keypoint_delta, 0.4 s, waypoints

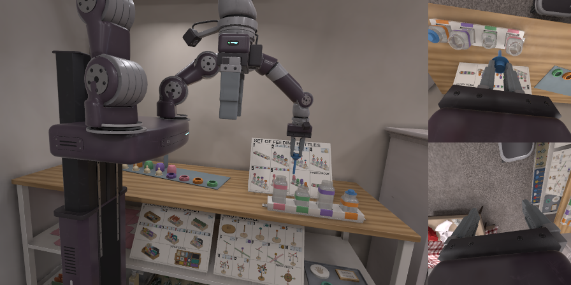R 33 15 432, 0 100 0, 18 0 98, 94. L 362 196 969, 2 100 7, -96 0 27, 23. Base. Camera 455, 1 17 98, 100 -5 0

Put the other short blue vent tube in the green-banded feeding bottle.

R499500500501500500501500500 L499500500505500498497500501 B540500500
